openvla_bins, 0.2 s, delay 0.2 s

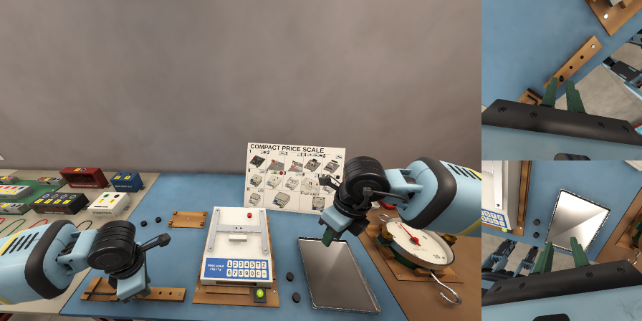R 248 209 442, 0 83 55, 88 -26 40, 33. L -263 349 450, 0 84 54, 48 47 -74, 19. Base. Camera 602, 0 -84 -55

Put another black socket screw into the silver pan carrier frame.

128 128 128 128 128 128 76 128 130 129 128 128 128 44 128 128 128
